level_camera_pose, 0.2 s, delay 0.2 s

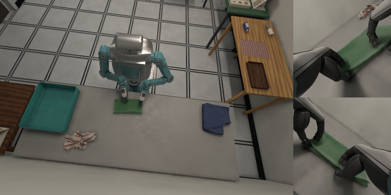R -125 1354 555, 20 98 -9, -1 -9 -100, 26, tips 15 26 124, 21 67 125, 4 68 125. L 14 1355 525, -18 98 -6, 14 8 99, 26, tips 15 -26 125, 21 -68 126, 4 -68 125. Base. Camera 2195, 6 92 38, 100 -6 0
R469838389520598491499491400026t500500500i500500500m500500500 L504839381482598494514508599026t500500500i500500500m500500500 B500500500

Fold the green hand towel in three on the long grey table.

R469838390519598493499493400042t500491500i500509500m500508500 L504838383485599496512506599040t500508500i500492500m500493500
